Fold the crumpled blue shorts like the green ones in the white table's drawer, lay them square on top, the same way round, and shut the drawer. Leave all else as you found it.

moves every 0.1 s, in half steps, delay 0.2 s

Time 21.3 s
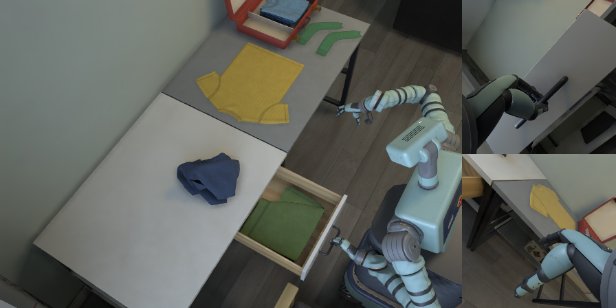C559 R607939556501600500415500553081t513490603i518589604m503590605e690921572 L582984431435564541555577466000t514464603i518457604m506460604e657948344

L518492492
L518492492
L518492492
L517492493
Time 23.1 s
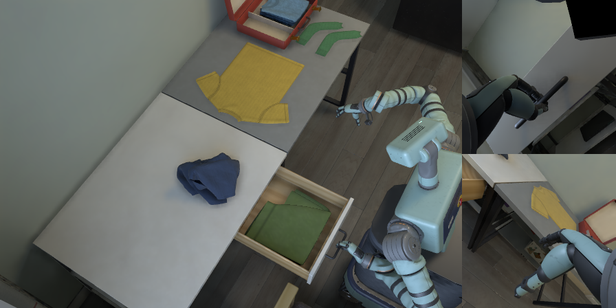C559 R605939553499600501413499549081t513490603i518589604m503590605e688923571 L588984427435564541555577466000t514464603i518457604m506461604e657943340

R468494428500472509500e448534488
R469494427500472509500e445538484
R469494427502472510500
R468494428502472510500
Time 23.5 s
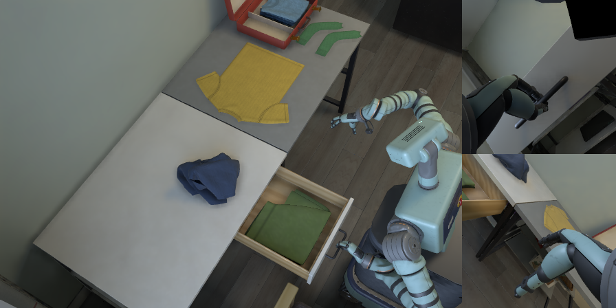C559 R597938538493600500405493531081t513490603i518589604m503590605e677929569 L588984427435564541555576466000t514464603i518457604m506461604e657943340

R468494428499470511500
R468494428499470511500e448534470
R470494429500472509500e447534467
R470494429502472510500
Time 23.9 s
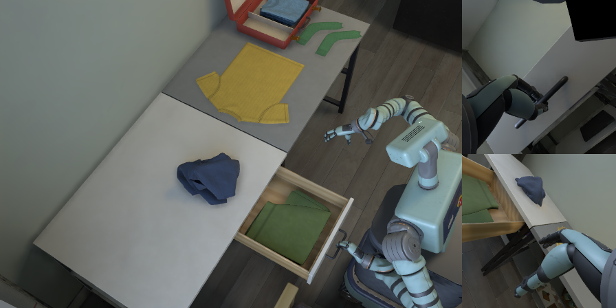C559 R589938522486599499401486509081t513490603i518589604m503590605e665935564 L588984427435564541555576466000t514464603i518457604m506461604e657943340

R467496430502472510500
R467494430499472511500
R470494429499472511500
R471494435500474509500
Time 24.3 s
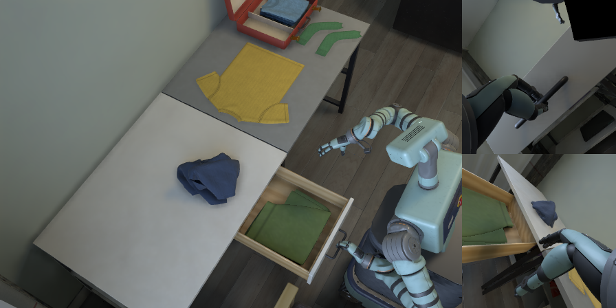C559 R582938509481598497402481490081t513490603i518589604m503590605e656938559 L588984427435564541555576466000t514464603i518457604m506461604e657943340

R479496450501480507500e470516468
R488496467499486506500e481514476
R497496485e492508489
Re497502496 L508492498499500502500
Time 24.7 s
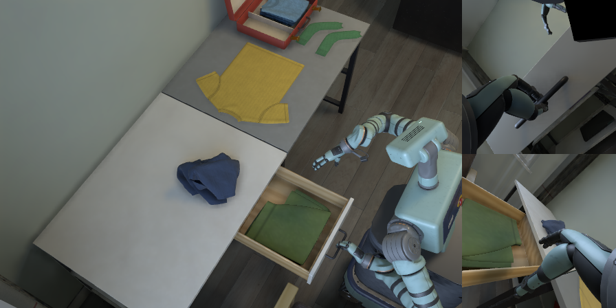C559 R575937494476597493408475471081t513490603i518589604m503590605e646942551 L588984427435564541555576466000t514464603i518457604m506461604e657943340

R504496500500500500500
R504496500
hold
hold
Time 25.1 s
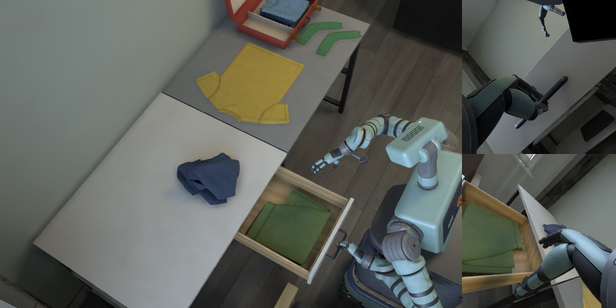C559 R574937493475597492408474469081t513490603i518589604m503590605e646942550 L588984427435564541555577466000t514464603i518457604m506461604e657943340

hold
R504494500
R506492501
hold
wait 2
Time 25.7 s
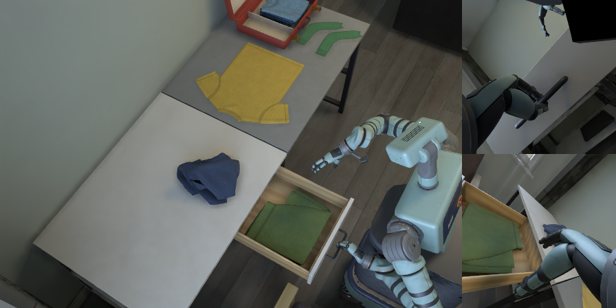C559 R575937493475597492408474470081t513490603i518589604m503590605e646942551 L588984427435564541555577466000t514464603i518457604m506461604e657943340

L502492501
L494492506
L481492515
L468492522
L459492526m499505496
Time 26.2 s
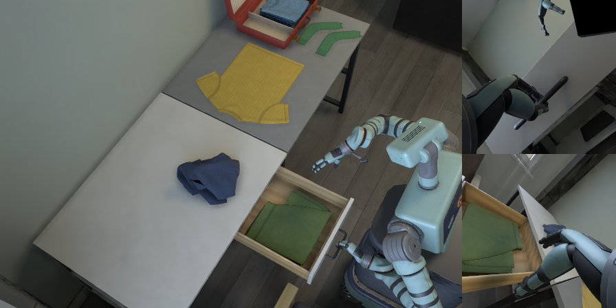C559 R575936493475597492408474469081t513490603i518589604m503590605e646942551 L586984428435564541555577466000t513465603i518460603m505463603e657945341

L455492528
L456492527
R503498499 L457492525t505472484i498516491
L457492525
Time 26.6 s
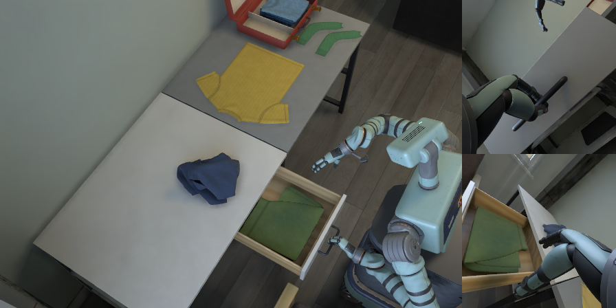C559 R575936493475597492408474469081t513490603i518589604m503590605e646942551 L578984433435564541554577466000t512465603i517461603m503464602e656951346

L457490525
L457490525i498516491
L459492526
L460492524
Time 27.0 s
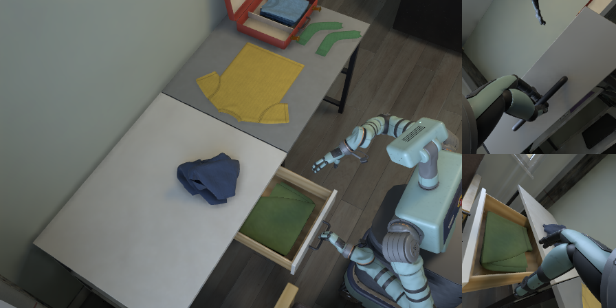C559 R575937493475597492408474470081t513490603i518589604m503590605e646942551 L568984439435564541554577466000t512465603i518461604m503464602e653960356

L460490524
L460492524502498501500
L458492523
L457490525500500500500
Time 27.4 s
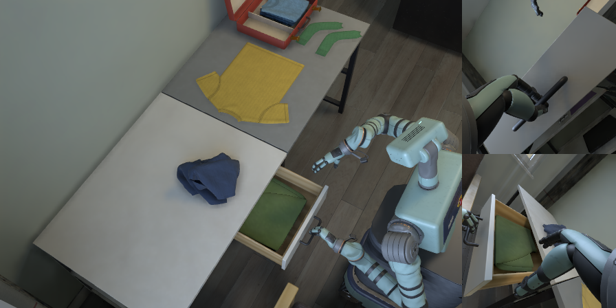C559 R575937493475597492408474469081t513490603i518589604m503590605e646942551 L559984445434564541554577467000t512465603i517461604m503464602e647966363

L457490525
L459492526
L460490524
L457490525
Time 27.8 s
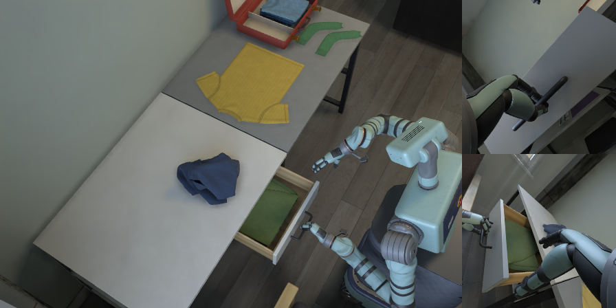C559 R575937493475597492408474470081t513490603i518589604m503590605e646942551 L550984450434564541554577467000t512465603i517461604m503464602e637971366

L457490525
L457490525
L457490525
L457490525
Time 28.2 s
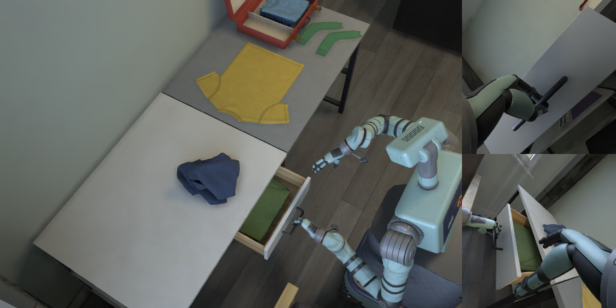C559 R575937493475597492408474470081t513490603i518589604m503590605e646942551 L541984456434564541554577467000t512465603i517461604m503464602e627973371

L457490525
L457490525
L457490525
L457490525
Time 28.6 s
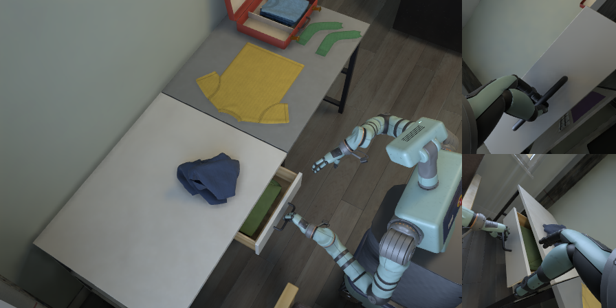C559 R575937493475597492408474470081t513490603i518589604m503590605e646942551 L532984461434564541554577467000t512465603i517461604m503464602e618975376

L456490527
L456490527
L457490525
L461488522
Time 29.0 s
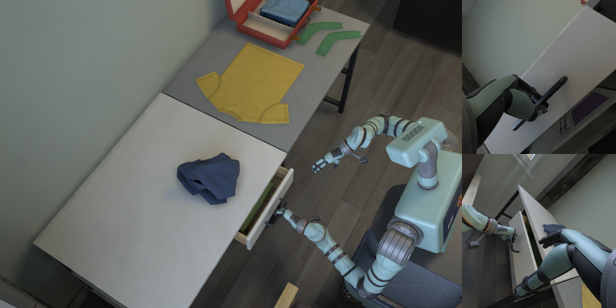C559 R575937493475597492408474470081t513490603i518589604m503590605e646942551 L523984467434564541554577467000t512465603i517461604m503464602e609975382

L470488518502500501500
L481490510
L491490504
hold
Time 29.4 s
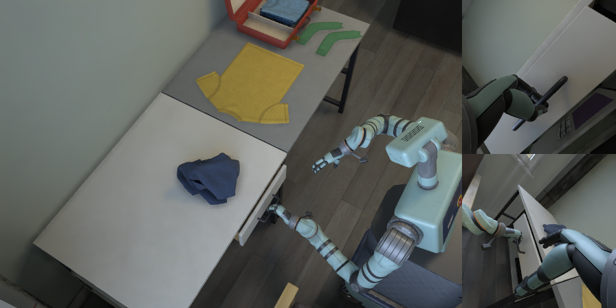C559 R575937493475597492408474470081t513490603i518589604m503590605e646942551 L517984471434563541554578468000t512465603i517461604m503464602e605975387

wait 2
L497488501
hold
L494488503
L491488504
L491488504
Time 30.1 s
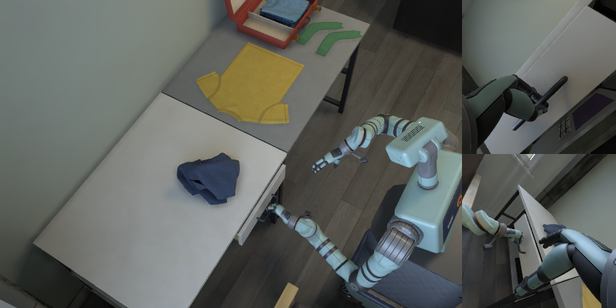C559 R575937493475597492408474470081t513490603i518589604m503590605e646942551 L517984471434563541554578468000t512465603i517461604m503464602e604975388

L491488504
L491488504
L492488502
L492488502
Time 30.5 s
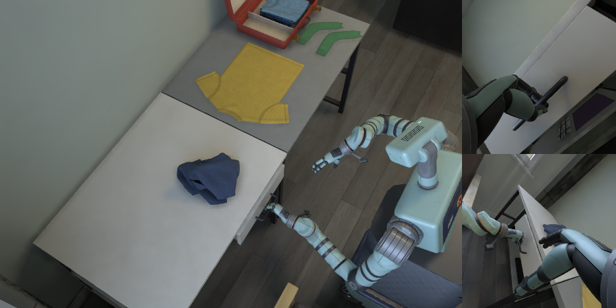C559 R575937493475597492408474470081t513490603i518589604m503590605e646942551 L515984472434563541554578468000t512465603i517461604m503464602e603975389

L491488504
L491488504
hold
L495486502
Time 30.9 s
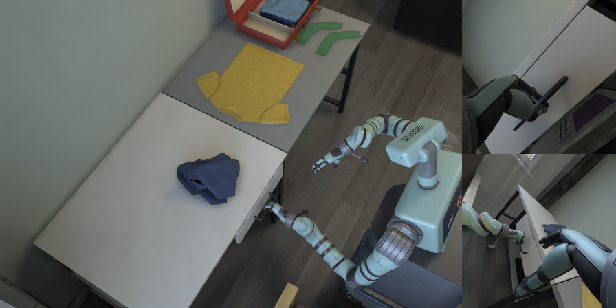C559 R575937493475597492408474470081t513490603i518589604m503590605e646942551 L513984473434563541554578468000t512465603i517461604m503464602e602974390

hold
L498488499m501504498
hold
hold
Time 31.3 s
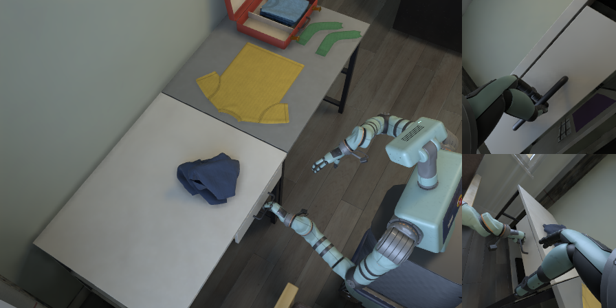C559 R575937493475597492408474470081t513490603i518589604m503590605e646942551 L513984473434563541554578468000t512465603i517461604m503464602e602974390

L503496499m501505497
Li498517490
hold
Lt505474485
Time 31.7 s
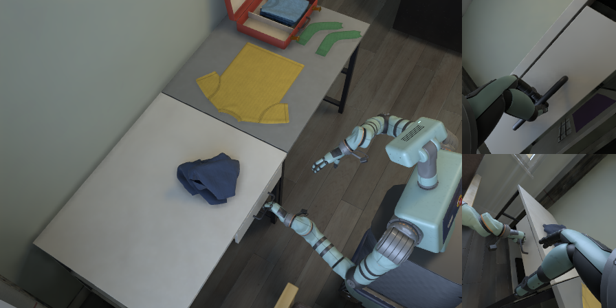C559 R575937493475597492408474469081t513490603i518589604m503590605e646942551 L513984473434563541554578468000t512464602i518460604m504464602e602974391

L503496499
hold
Lt505474486i498518489
Lt504475486i498518490
Lt504476485m501504497
Lt501488494i500508496m500502499
Lt499502499i501498500m499500500
Lt498504499i501497500m499499500
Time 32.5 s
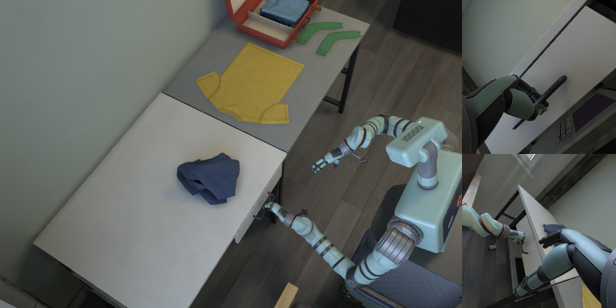C559 R575937493475597492408474470081t513490603i518589604m503590605e646942551 L513984473434563541554578468000t512463602i519460604m503464602e602975391

Lt498504499i499496501m499497500
Lt498507500i499493501m498491501
Lt499514501i500488501m497486502
Lt499517502i500485501m499483503
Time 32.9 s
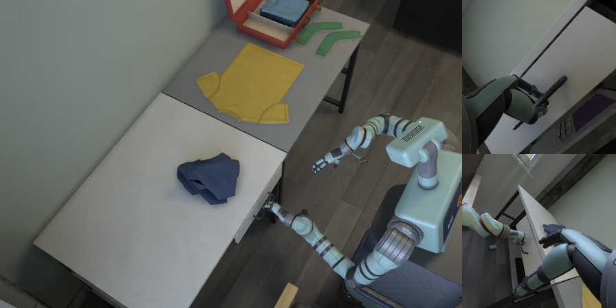C559 R575937493475597492408474469081t513490603i518589604m503590605e646942551 L513984473434563541554578468000t512467601i520455605m502461602e602974391

Lt501511502i499489500m500486502
Lt501504501m502491501
Lt501500501i499498500
hold
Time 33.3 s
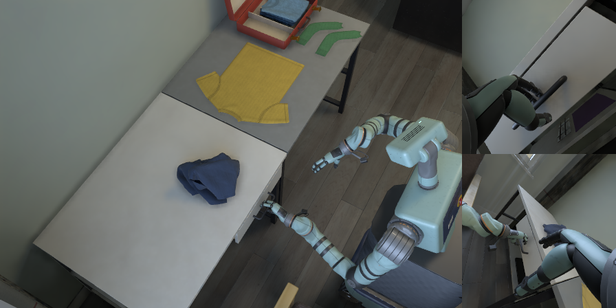C559 R575937493475597492408474470081t513490603i518589604m503590605e646942551 L513984473434563541554578468027t511482603i519441605m501443605e602974391

Lm501499500
hold
hold
Lt501499501i499501500
hold
L500494500
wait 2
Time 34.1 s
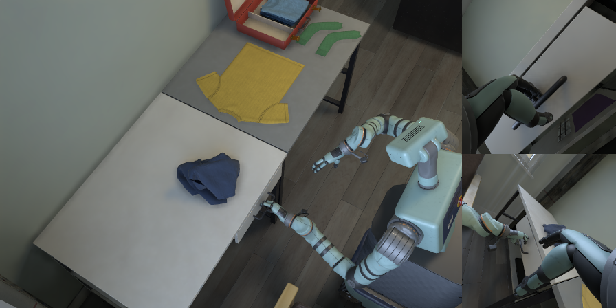C559 R575937493475597492408474469081t513490603i518589604m503590605e646942551 L513984473434563541554578468027t512481605i518441606m503441605e602974391

hold
L512478490
L526460482t500502500i500498500m500498500
L539446473499500497500t500507500i500492500m500493500
L547438466497500494500t500513500i500487500m500488500
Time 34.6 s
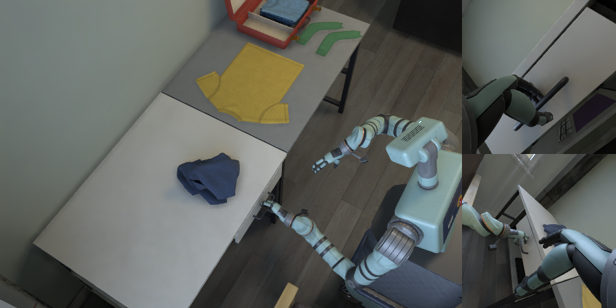C559 R575937493475597492408474469081t513490603i518589604m503590605e646942551 L515981472434563541554578468027t513480605i517441606m503441605e602974386

L543432462493498487500
L536428458489500483500
L531426455486500479500e456468451
L524426451486500479500
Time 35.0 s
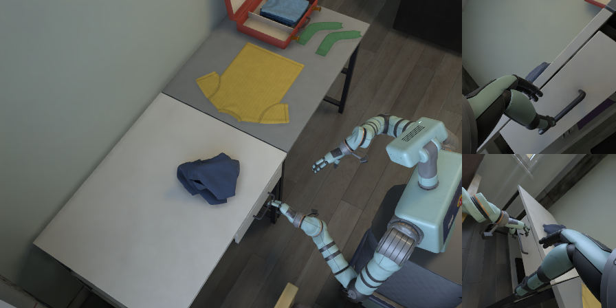C559 R575937493475597492408474469081t513490603i518589604m503590605e646942551 L524968464439569538560572465050t513492605i517429606m503430605e599970374

L518428449486506479500
L515432447485512481500
L509436444485520485500
L505442444487526486500
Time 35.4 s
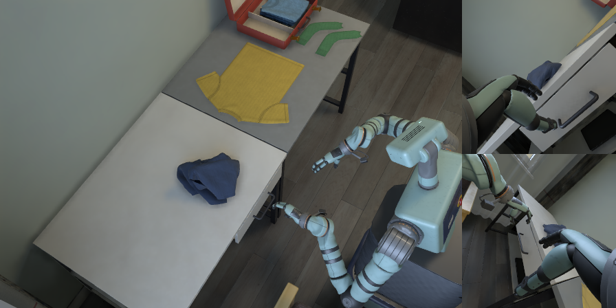C559 R575937493475597492408474469081t513490603i518589604m503590605e646942551 L529955455450580532568560458052t513493605i517428606m503429605e591964367

L501444442489528487500
L496446439489528487500
L492450439489528487500
L490454442489528487500
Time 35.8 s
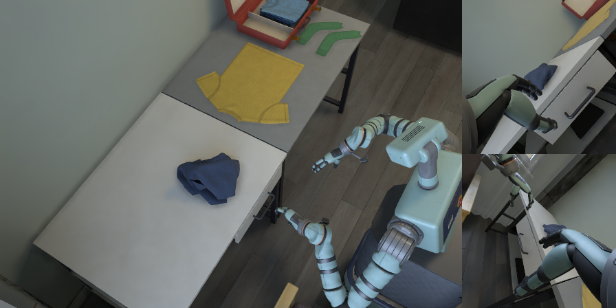C559 R575937493475597492408474469081t513490603i518589604m503590605e646942551 L530942440466589531563546437052t513493605i517428606m503429605e581940345

L490464454490522488500
L493474467495516493500
L496486482497508496500
hold
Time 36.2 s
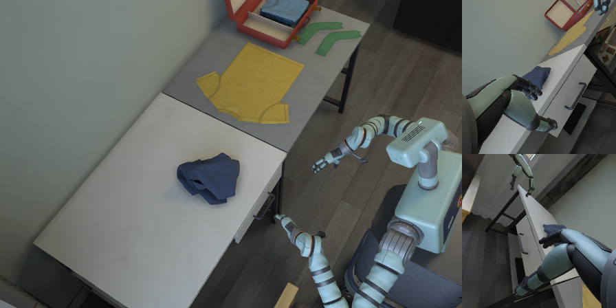C559 R575937493475597492408474469081t513490603i518589604m503590605e646942551 L528934429480594529554535423052t513493605i517428606m503429605e582923336

hold
hold
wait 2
L504498500
hold
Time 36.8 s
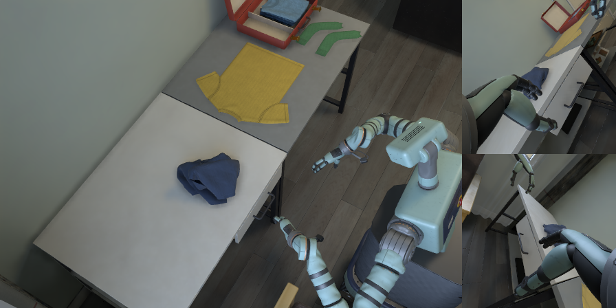C559 R575937493475597492408474469081t513490603i518589604m503590605e646942551 L528933427482594529553534422052t513493605i517428606m503429605e582923336

hold
R503494499 L504494500
R504484500501500503500e504470514 L504482500e498472495
R504466500e515434524 L504466500501500503500e501434489
R505450498e519410519 L505450498e505408487
R507442499e519406515 L506442497e503400490
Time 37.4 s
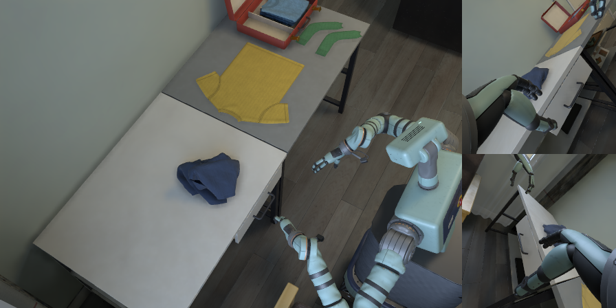C559 R575935493474596492409473469081t513490603i518589604m503590605e647935554 L528931427481594529553534422052t513493605i517428606m503429605e583916334

R504448500500500500500e519418508 L505448498e498410495
R500458500e520430501 L502458501e499420497
R499458502e521432500 L499458502e498422499
R501456503e519432499 L502456501e498418499
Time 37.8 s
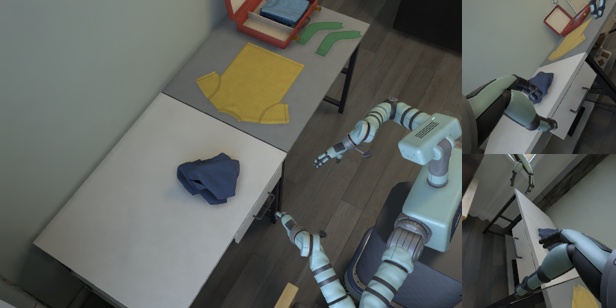C559 R576923493474596492409473469081t513490603i518589604m503590605e651915556 L529920427480594529552535422052t513493605i517428606m503429605e584896332

R504460502e519436499 L503458499e499420502
R504470502e520444497 L502468501498500499500e498432504
R501486503498500499500e515460497 Le495452504
R500500500e506482501 L502498501
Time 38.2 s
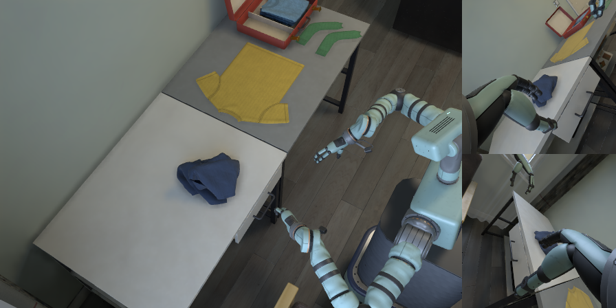C559 R575914493474596492409473469081t513490603i518589604m503590605e655901556 L528911427481594529552535422052t513493605i517428606m503429605e584878332

Re499496502
hold
hold
hold
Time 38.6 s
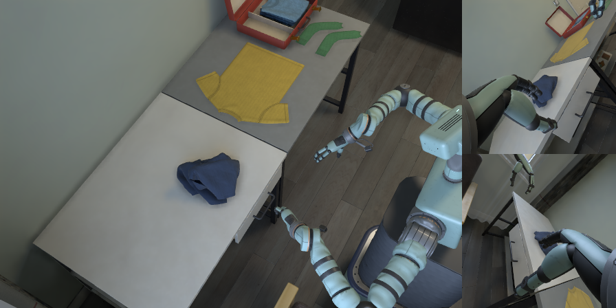C559 R575915493475596492409474469081t513490603i518589604m503590605e656899556 L528911428481594528552534422052t513493605i517428606m503429605e583876332

L505494498 B503501500
R504494502 B509503500
B518506500
B527509500
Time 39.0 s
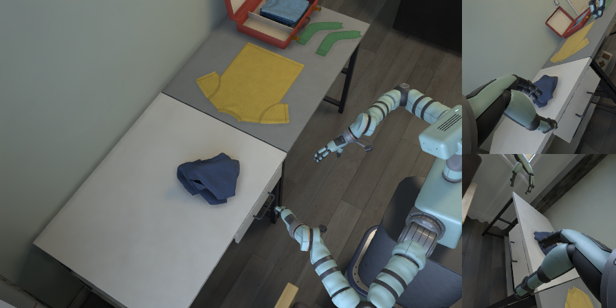C559 R575914493475596492409473469081t513490603i518589604m503590605e654898556 L528911427481594528552534422052t513493605i517428606m503429605e582876333

B535512500
B542514500
B549516500
R503496499 B554518501
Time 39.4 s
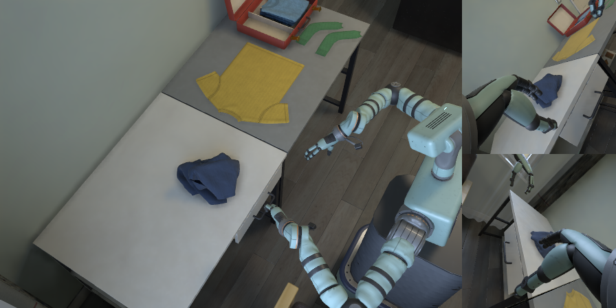C559 R561914497475596492409473469081t513490603i518589604m503590605e639899560 L514911431481594528552534422052t513493605i517428606m503429605e566876336

B559520501
B562521500
B564522500
B564522500
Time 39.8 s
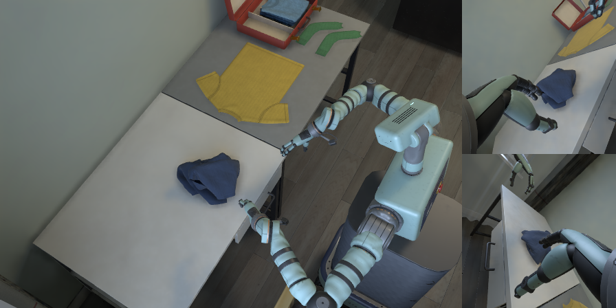C559 R535914502475596492409473469081t513490603i518589604m503590605e612898566 L489911436481594528552534422052t513493605i517428606m503429605e540876342

B564522500
B562521501
B559519501
B554518500
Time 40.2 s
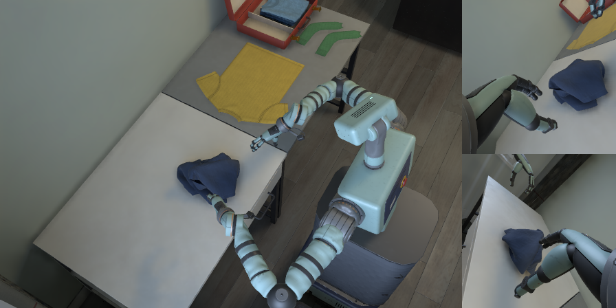C559 R506914509475596492409474469081t513490603i518589604m503590605e583898572 L459911443481594528553534422052t513493605i517428606m503429605e512876348

L506494501500500500500 B548516500
B542514500
B535512500
B527509500
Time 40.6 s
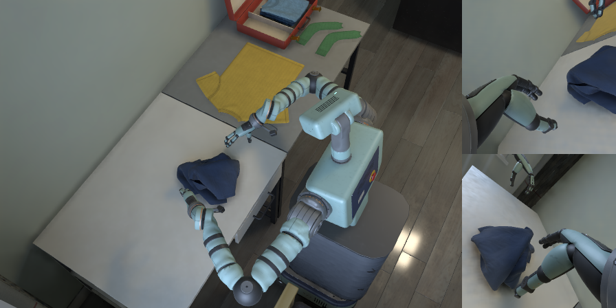C559 R482914514475596491409474469081t513490603i518589604m503590605e561898578 L435911449481594528553534422052t513493605i517428606m503429605e489876354

B518506500
B509503500
hold
hold
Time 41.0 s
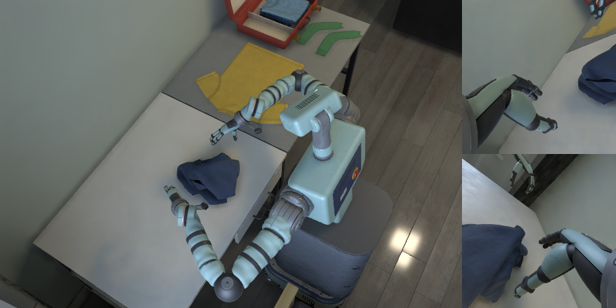C559 R471914516475596492409474469081t513490603i518589604m503590605e553898580 L424911451482594528553534422052t513493605i517428606m503429605e481876355

hold
hold
hold
hold
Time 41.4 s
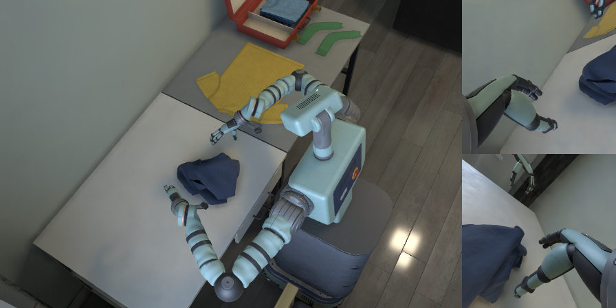C559 R472914516475596492409473469081t513490603i518589604m503590605e552898580 L425911451481594528553534422052t513493605i517428606m503429605e480876356

hold
hold
hold
R505498503 L504496502i500499500m500501500
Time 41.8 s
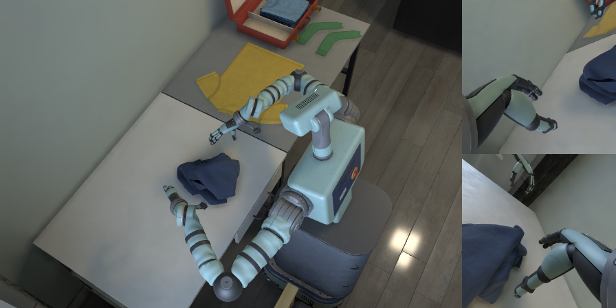C559 R471914517475596492409474469081t513490603i518589604m503590605e552898580 L424911451481594528553534422052t513493605i517428606m503429605e480876356

R516496513499498502500t500505501i500495501m500495500 L510498515498496499500t500497500i500503500m500503500
R532494526498496504500 L520498531496492498500
R550494542497492505500t500504501i500494501m500495500 L532498551496488495500
R564494554497490505500t500504500i500496500m500495500 L542498566494484494500t500494500i500503500m500502500
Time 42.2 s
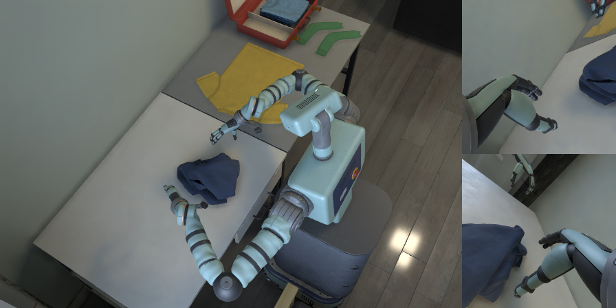C559 R473914518474596491409473468081t513492604i518586605m503587605e557898582 L426911453481594527555533423050t513492605i517429606m503430605e478877358

R570494560497488505500t500508501i500496501m500498500 L546500572492480494500t500499500i500501500m501500500
R570494560496488507500t500502500i500499500m500498500 L546502575493480492500t500495499i500503499m500502499
R567494556496488507500t500505501i500496500m500497500 L546504575493480492500t500502500i500499500m500499500
R564496554496486507500t500513501i500491500m500494500 L546504575492480494500t500502500i500499500m500499500
